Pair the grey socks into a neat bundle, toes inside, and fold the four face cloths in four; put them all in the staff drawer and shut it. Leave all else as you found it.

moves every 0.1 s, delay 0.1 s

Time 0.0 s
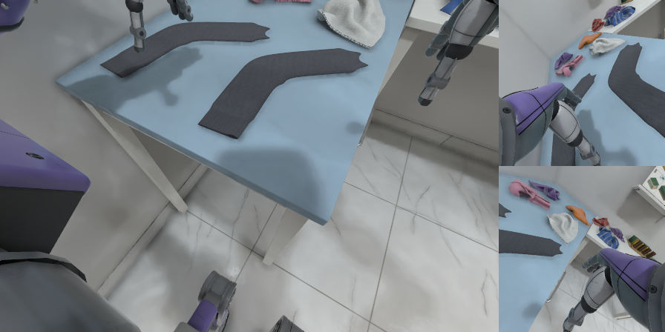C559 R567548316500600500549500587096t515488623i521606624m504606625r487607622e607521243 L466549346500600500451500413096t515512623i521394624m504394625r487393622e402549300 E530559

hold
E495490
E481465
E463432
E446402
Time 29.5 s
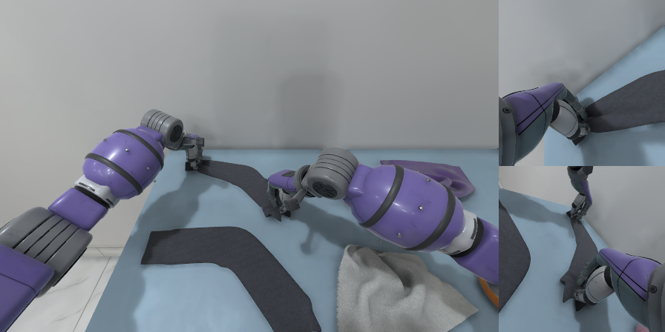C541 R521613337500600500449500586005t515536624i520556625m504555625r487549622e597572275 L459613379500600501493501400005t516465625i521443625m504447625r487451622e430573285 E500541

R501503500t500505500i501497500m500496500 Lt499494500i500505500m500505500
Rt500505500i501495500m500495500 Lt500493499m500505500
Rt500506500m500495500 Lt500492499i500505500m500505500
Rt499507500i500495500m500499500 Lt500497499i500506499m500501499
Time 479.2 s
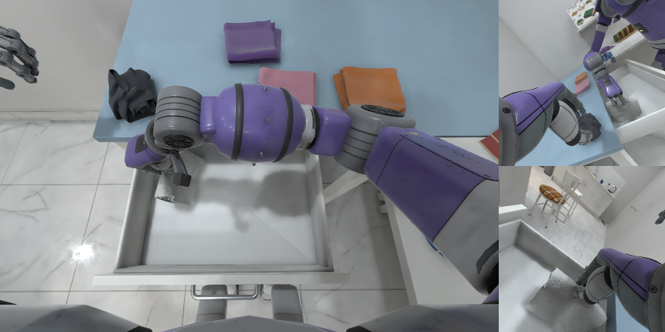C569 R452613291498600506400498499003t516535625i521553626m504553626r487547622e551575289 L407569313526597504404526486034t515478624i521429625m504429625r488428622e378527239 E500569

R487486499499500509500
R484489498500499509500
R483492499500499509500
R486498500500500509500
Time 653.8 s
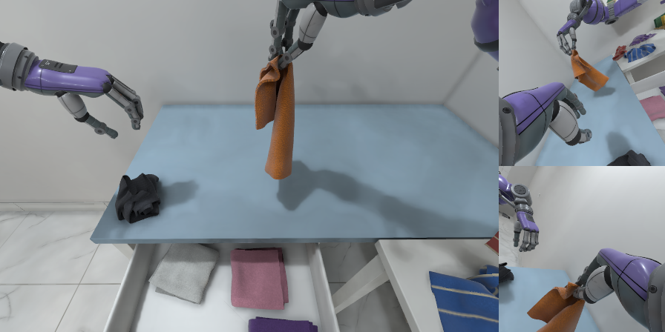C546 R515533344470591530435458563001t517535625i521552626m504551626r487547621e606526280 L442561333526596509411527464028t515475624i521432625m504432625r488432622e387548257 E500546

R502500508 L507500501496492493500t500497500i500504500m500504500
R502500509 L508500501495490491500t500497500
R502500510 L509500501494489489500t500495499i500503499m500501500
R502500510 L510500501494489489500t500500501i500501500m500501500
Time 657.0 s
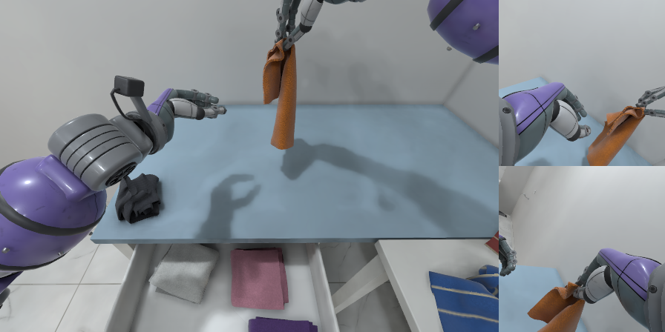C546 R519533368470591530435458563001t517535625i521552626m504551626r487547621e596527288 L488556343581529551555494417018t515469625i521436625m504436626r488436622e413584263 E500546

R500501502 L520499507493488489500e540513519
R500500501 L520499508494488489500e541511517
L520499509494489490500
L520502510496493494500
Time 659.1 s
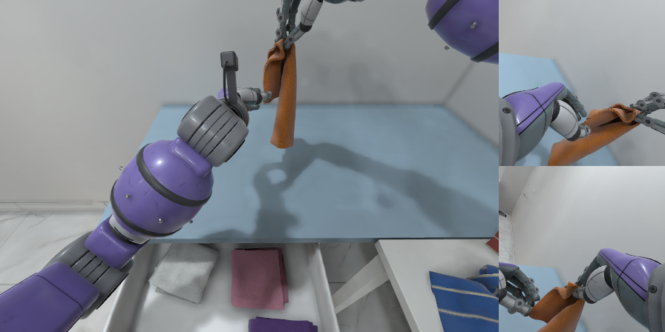C546 R519532368470591530435458563001t517535625i521552626m504551626r487547621e596527289 L509557356572520566569473433018t515469625i521436625m504436626r488436622e443588277 E500546

L507502505
L505502505
L503501504
L502501503
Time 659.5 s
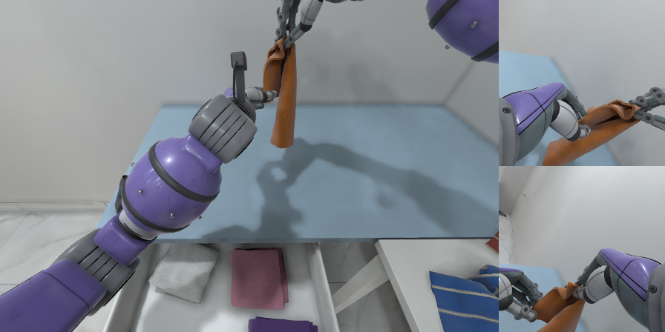C546 R519532368470591530435458563001t517535625i521552626m504551626r487547621e596527289 L511557359572520566569473433018t515469625i521436625m504436626r488436622e445587277 E500546

L502500501
hold
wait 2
L500500501t500494500i500504501m500506500r500506500
L500500502
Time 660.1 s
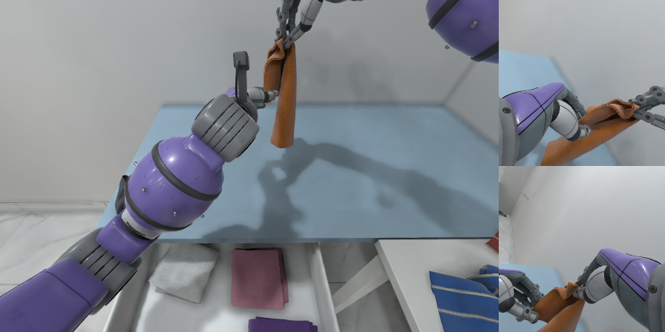C546 R519532368470591530435458563001t517535625i521552626m504551626r487547621e596527289 L512557359572520566569473433018t515469625i521437625m504436626r488436622e445587277 E500546

L500500502t500494500i500505500m500506500r500506500
L500500502t500494499i500507499m500506499r500506500
Lt500495500i500507500m500506500r500506500
Lt500495500m500506500r500506500
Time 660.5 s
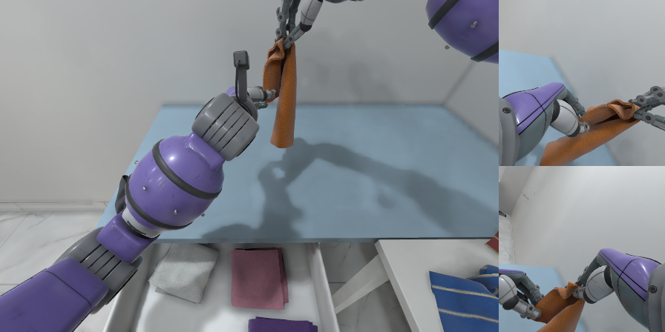C546 R519532368470591530435458563001t517535625i521552626m504551626r487547621e596527289 L512557360572520566569473433003t515462625i521443626m504445625r488444622e446587278 E500546

Lt500494500i500507500m500506500r500506499
Lt500491499i500509498m500507499r500506499
Lt500490497i500507498m500504498
Lt502476491i498515494m501508495r500502500
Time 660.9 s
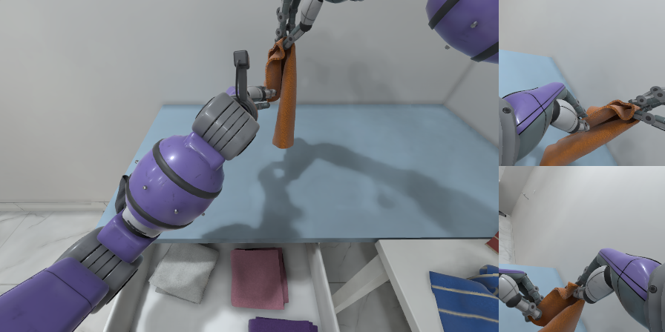C546 R519532368470591530435458563001t517535625i521552626m504551626r487547621e596527289 L512557360572520566569473433001t515463626i522446627m503448627r488452621e446587278 E500546

Lt504464484i497521491m502512493
Lt505460481i498522490m501513493
hold
hold
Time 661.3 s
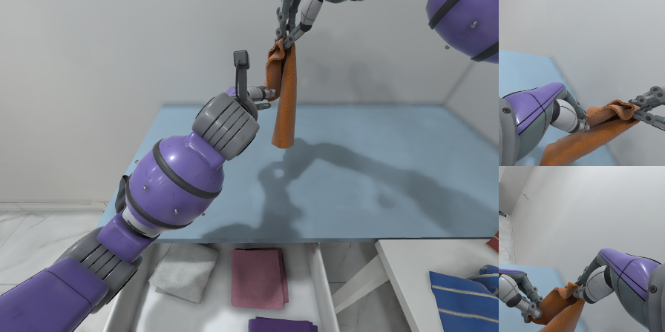C546 R519532368470591530435458563001t517535625i521552626m504551626r487547621e596527289 L512558360572520566569473433000t515462626i522447626m509449626r488453621e446587278 E500546

hold
hold
hold
hold
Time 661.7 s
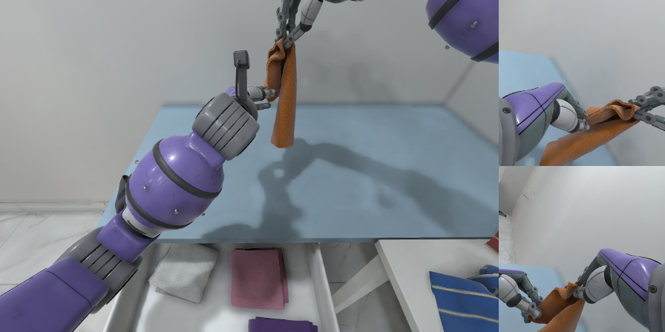C546 R519532368470591530435458563001t517535625i521552626m504551626r487547621e596527289 L512558360572520566569473433000t515462626i521447626m509449626r488453621e446587278 E500546

hold
L499500499500501501500
L497499499501501503500
L495497498502502506500
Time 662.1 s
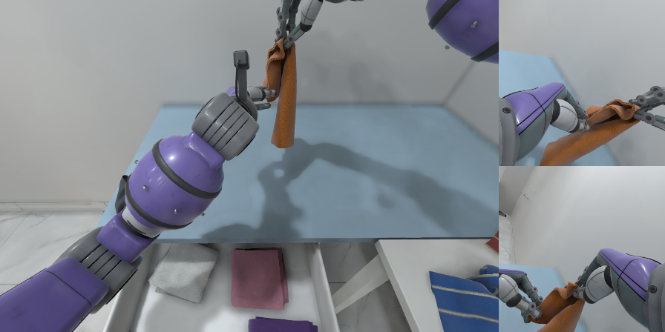C546 R519532368470591530435458563001t517535625i521552626m504551626r487547621e596527289 L512558360573521565569474432000t515462626i521447626m509449626r488453621e445587278 E500546

L494497498502503508500
L493496497502504510500e483491504
L492496497503505511500
L491495497503505511500
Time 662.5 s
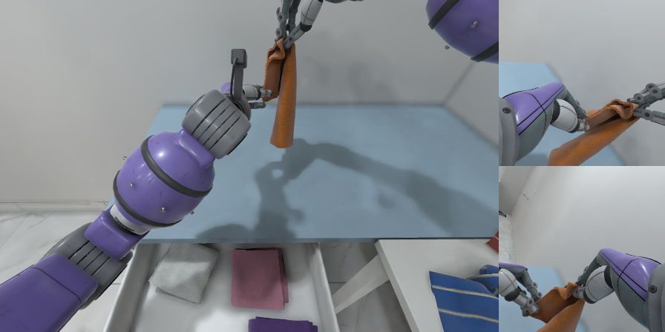C546 R519532368470591530435458563001t517535625i521552626m504551626r487547621e596527289 L509556358573528563568485428000t515462626i521447626m509449626r488453621e438584279 E500546

L491495497503505511500
L492495498503505511500
L493495499503505511500
L493495499503505511500
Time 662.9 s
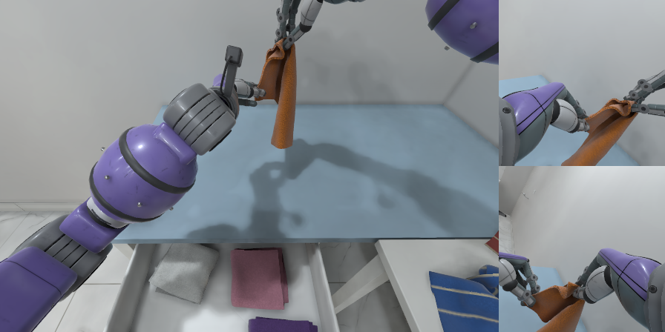C546 R519533368470591530435458563001t517535625i521552626m504551626r487547621e596527289 L505555357572538559564499423000t515462626i521447626m509449626r488453621e432580280 E500546

L493494499503505511500
L493494500503505512500
L494494500503505512500e485486504
L494494500503505511500e486485504
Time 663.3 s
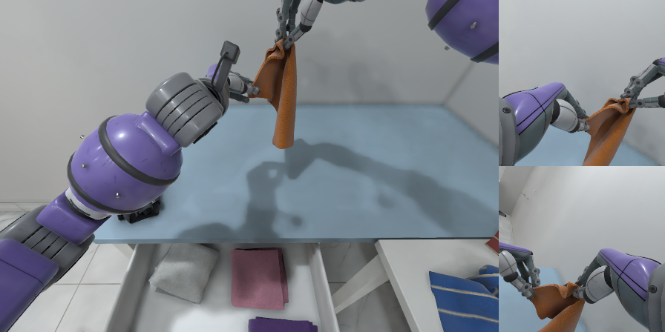C546 R519533368470591530435458563001t517535625i521552626m504551626r487547621e596527289 L502553357568547556557513419000t515462626i521447626m509449626r488453621e426575282 E500546

L494494501503505510500e487487503
L494493501503505511500
L494493502503505511500
L494492502504505512500
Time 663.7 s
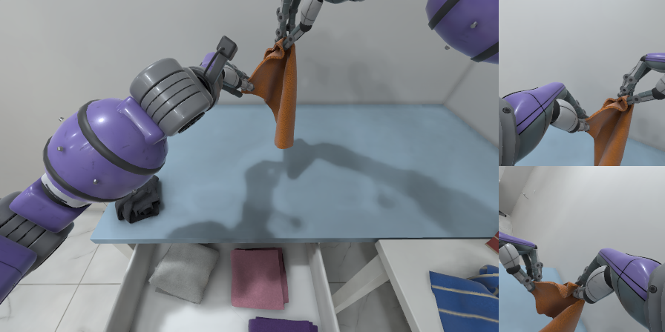C546 R519532368470591530435458563001t517535625i521552626m504551626r487547621e596527288 L500550357564556553547526416000t515462626i521447626m509449626r488453621e421569283 E500546

L495493502503505511500
L495493502503505511500
L495493502503505511500
L495493502503505511500
